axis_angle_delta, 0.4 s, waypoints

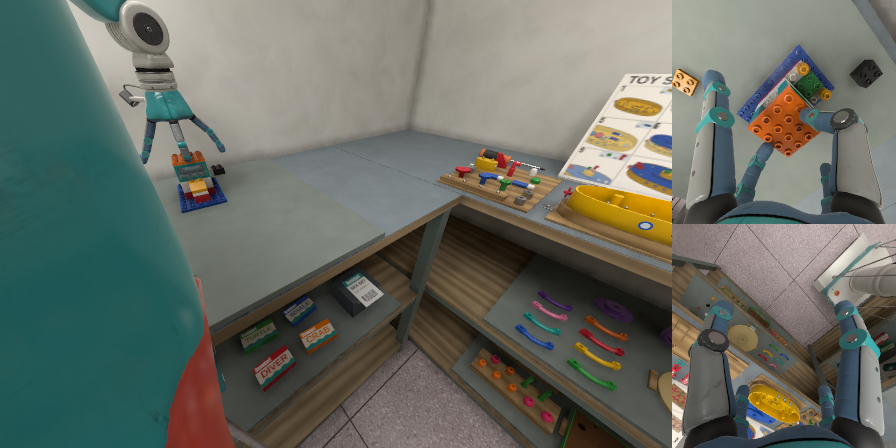R 455 -362 299, 0 0 -100, 1 100 0, 126, tips 0 -73 123, 72 0 123, 0 72 123, -72 0 123. L 180 679 118, 1 6 -100, 10 99 6, 44, tips 0 31 122, 81 0 120, 0 -27 121, -75 0 122. Base. Head 52 34. Camera 131 68 274, 51 65 -57, 78 -62 0

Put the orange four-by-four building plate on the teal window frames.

right position: 0.0 0.1 0.1; rotation: -0.99 0.12 -0.01 0.1; thumb: 0.0 0.0 0.0; index: 0.0 0.0 0.0; middle: 0.0 0.0 0.0; ring: 0.0 0.0 0.0
left position: 0.0 -0.1 0.2; rotation: -0.91 0.41 -0.07 0.6; gripper: 2.9; thumb: 0.0 -0.1 0.0; index: 0.8 0.0 -0.6; middle: 0.0 0.1 0.1; ring: -1.5 0.0 -0.8
base: 0.0 0.0 0.0
head: -0.1 0.0
